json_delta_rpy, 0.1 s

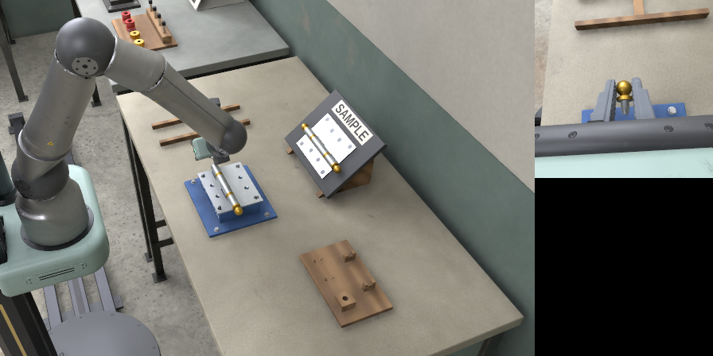R 430 44 81, -1 71 -71, 100 2 0, 18. Base. Camera 133 -1073 1037, 28 68 -68, 93 -37 1

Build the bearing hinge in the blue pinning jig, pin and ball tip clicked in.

{"arm": {"position": {"x": -0.3, "y": -0.4, "z": -6.1}, "rotation": {"roll": 0.1, "pitch": 0.2, "yaw": 0.2}, "grip": 0.00}}
